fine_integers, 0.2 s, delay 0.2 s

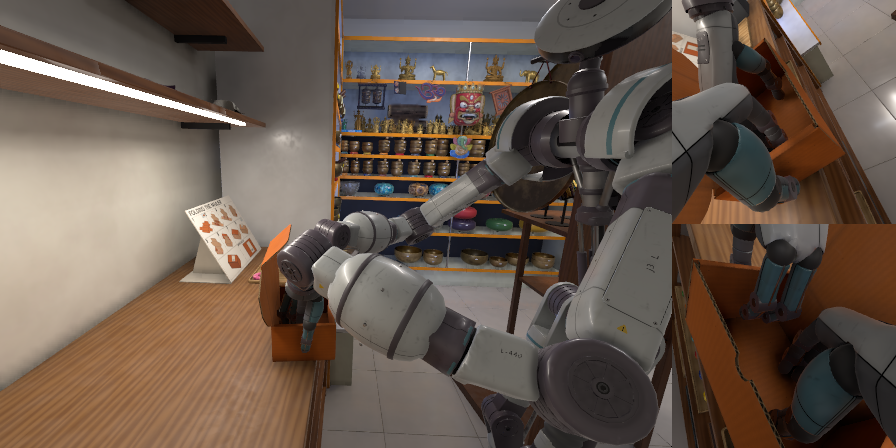R 689 -2 863, 0 0 -100, 71 71 0, 49, tips 21 24 153, 29 93 155, 6 93 155. L 671 128 894, 8 8 -99, -11 99 7, 27, tips 21 -34 153, 30 -82 155, 5 -81 154. Base. Camera 601 792 1316, 1 -98 -22, -100 -2 3
68927,-225,86334,-12059,-28999,-8,4925,2131,2355,15327,2941,9325,15453,553,9316,15451,67100,12791,89406,-1578,30464,1137,2672,2132,-3442,15320,2964,-8159,15475,530,-8148,15412,0,0,0

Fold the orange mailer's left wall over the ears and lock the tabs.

68958,-236,86249,-12073,-28990,-16,4984,2131,2255,15327,2939,9229,15454,542,9325,15452,67269,13591,93687,-1668,31051,779,4930,2132,-2342,15320,2962,-9252,15476,629,-9275,15412,2,-9,0
